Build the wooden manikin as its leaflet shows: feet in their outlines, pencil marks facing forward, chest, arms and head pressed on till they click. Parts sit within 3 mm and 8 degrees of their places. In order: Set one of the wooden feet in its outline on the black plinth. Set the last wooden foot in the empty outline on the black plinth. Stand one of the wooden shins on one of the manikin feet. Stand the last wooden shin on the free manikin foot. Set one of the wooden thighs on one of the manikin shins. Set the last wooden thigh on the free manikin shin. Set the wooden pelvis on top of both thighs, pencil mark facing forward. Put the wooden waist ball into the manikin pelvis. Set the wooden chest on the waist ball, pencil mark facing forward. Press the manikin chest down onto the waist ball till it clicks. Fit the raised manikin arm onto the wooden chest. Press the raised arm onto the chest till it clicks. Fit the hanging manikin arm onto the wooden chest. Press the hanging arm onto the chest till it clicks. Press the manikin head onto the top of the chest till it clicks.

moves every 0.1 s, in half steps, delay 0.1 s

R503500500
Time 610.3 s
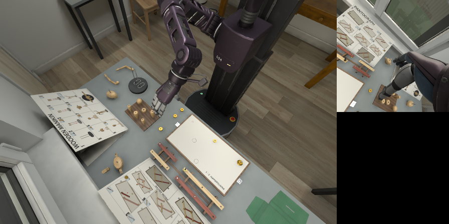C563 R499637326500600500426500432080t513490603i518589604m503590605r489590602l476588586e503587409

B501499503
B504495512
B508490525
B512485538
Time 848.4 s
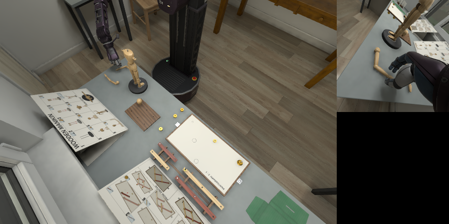C563 R412710451501600500543500410023t513521604i520558606m505558605r492534556l482533550e398642532

hold
hold
hold
R500496500
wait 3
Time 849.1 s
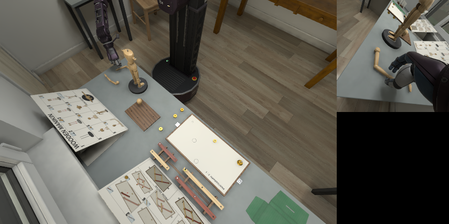C563 R412710451500600500543500410023t513521604i520558606m505558605r492534556l482533550e398642533

R521506501e501494494
R537514501e501492489
R538524500e504502489
R527530498
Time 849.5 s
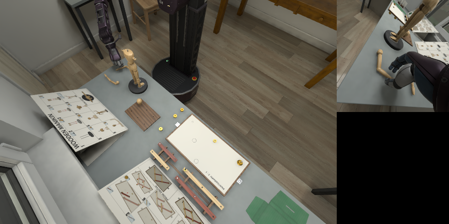C563 R417713451500600500543500410023t513521604i520558606m505558605r492534556l482533550e398641531

R516532500
R506528501
R503516500
R503506500
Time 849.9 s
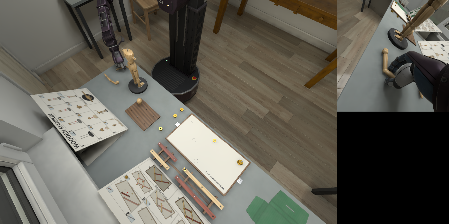C563 R418718451500600500543500410023t513521604i520558605m505558605r492534556l482533550e399644530

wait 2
Rt500505500i500495500m500495500
hold
Rt500505500i500494500m500495500
Rt500504500i500494500m500495500
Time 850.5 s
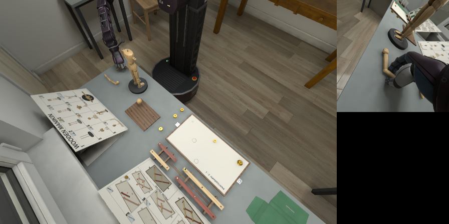C563 R419718451500600500543500410017t513524604i520555606m505554605r492534556l482533550e399644530

Rt500504500i500494500m500495500
Rt500504500i500493499m500495500
Rt500499500i500492499m500500499
Rt500503499i499496499m500498499
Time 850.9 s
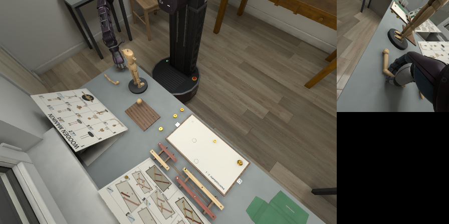C563 R419718451500600500543499410010t513527605i520550606m505549606r492534556l482533550e399644530

Rt500508497i499496498m500496498r500500498l500500499
Rt501512496i499496498m500495498l501500498
Rt501511497r500500497
Ri499495498l501501498
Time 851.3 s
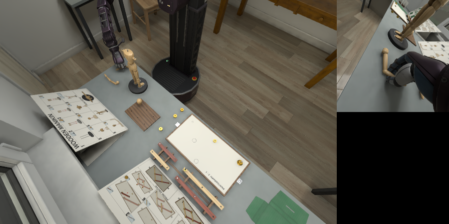C563 R419718451500600500543499410008t513528604i520549606m505549605r492534554l482533549e399644530

Rr500500498l501500498
Rr500500498l500500498
hold
R501498502t501509497r500500498l500500498
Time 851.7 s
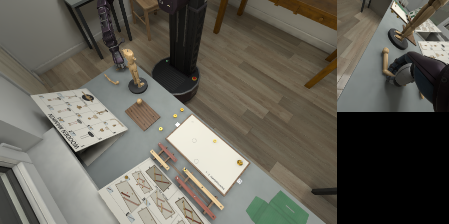C563 R419718451500600500543500410008t513528604i520549605m506549605r492534551l482533546e399644530

R503478500498500504500
R503452500493500511500r500500498l500501498
R506426501485500520500
R508418501477498526500
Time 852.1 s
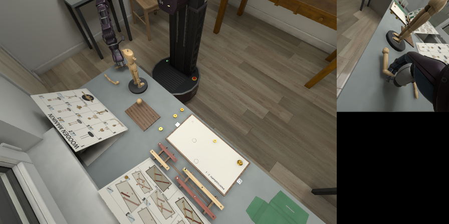C563 R418710451494600495543499410008t513528604i520549605m506549605r492534549l482534544e397639532

R510412500474498531500t502509498r500501499l500501499
R509414498473498533500
R507414499473498533500
R507414499474498531500
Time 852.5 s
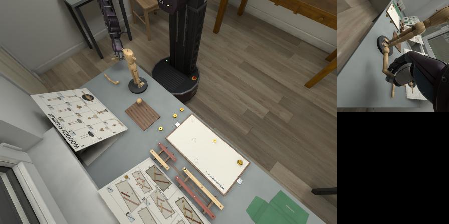C563 R419693450473593477546491412008t513528605i520549605m506549605r492534548l482535543e395635540

R507414499474498531500t501510497r499501499
R509416498473498533500
R509418498473498533500e495486517
R507416499473498533500
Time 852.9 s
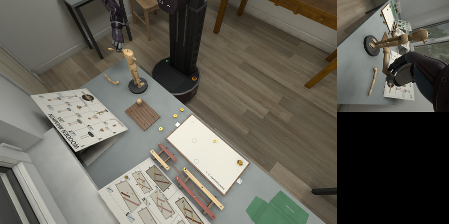C563 R420678450456582462549486414008t513528605i520549605m506549605r491535547l482535543e395634543

R506416498474498531500
R506418498474496531500
R507418496474496534500
R509418498473498533500
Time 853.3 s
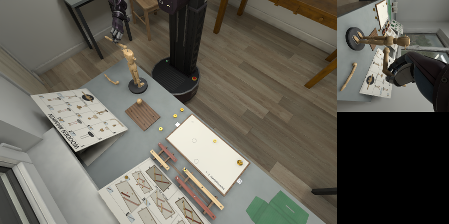C563 R420660449442562448554482418008t513528605i520549605m506549605r491535547l482535543e394631545

R507418496473498533500
R506418498473498533500
R506422495474498531500e499486498
R510426490473498533500e500486490
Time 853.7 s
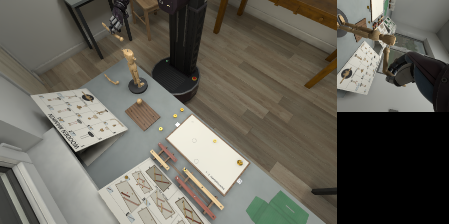C563 R420641448430534437560480423008t513528605i520549605m506549605r491535547l482535543e394628545

R519450469473498533500
R528476449474498531500
R533498437477498526500
R533508437484498521500
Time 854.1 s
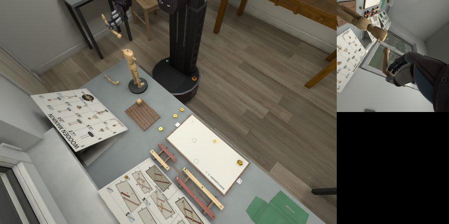C563 R425634440427508432565480427008t513528605i520549605m506549605r491535547l482535543e396632535

R530514445490500513500
R523514455
R515510475
hold
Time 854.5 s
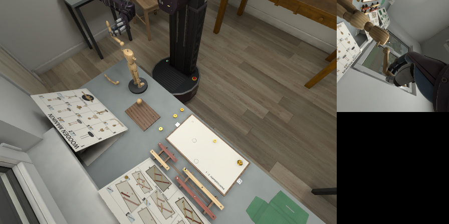C563 R429636431426501432566480428008t513528605i520549605m506549605r491535547l482535543e399636526

R503500500
hold
hold
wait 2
R504500499
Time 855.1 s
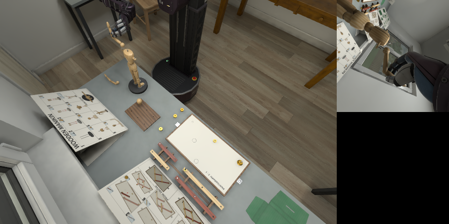C563 R429636431427501432566480428008t513528605i520549605m506549605r491535547l482535543e399636525

hold
Ri499496499m499495498r500501499
hold
hold
R503500500502502499500e499492498
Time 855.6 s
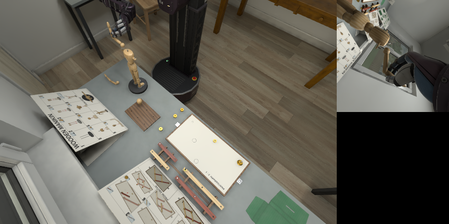C563 R429637430427501432566480428008t513528605i520549606m505548605r491536547l482535543e399636525

R503500500503508497500e504490486
R504500499503512497500
R506500498504514499500
R503502497506514498500
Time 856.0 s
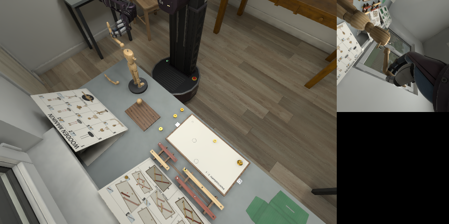C563 R429637431424503435563481425008t513528605i520549606m505548605r491536547l482535543e400635523

R503502497505514496500
R504502499503512497500
R503504500
R503506500
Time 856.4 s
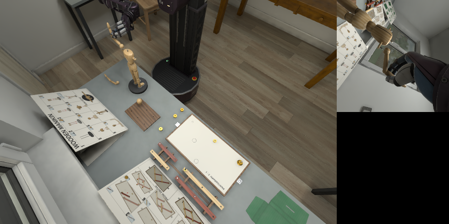C563 R429637430418506443555482418008t513528605i520549606m505548605r491536547l482535543e402636518

R503508500
R503508500
R503508500
R503506500
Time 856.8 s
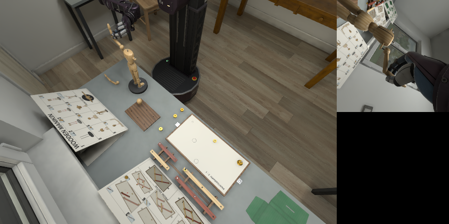C563 R429639430418506443555482418008t513528605i520549606m505548605r491536547l482535543e402637518

R503506500
R503506500
hold
Rt500510497m500496498
